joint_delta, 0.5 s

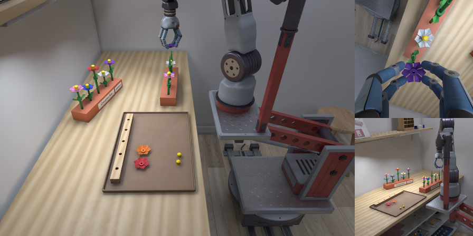R joints 49 13 115 0 52 -76, 599 -344 191, 0 1 -100, 89 45 0, 32, tips 18 -25 147, 18 23 147, -18 24 147, -18 -24 147. Torso joints 358. Base. Camera 576 927 658, -1 -80 -60, -100 1 1

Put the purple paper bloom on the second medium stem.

R497492527500480503498t500501500i500499500m500499500r500501500 B500500500
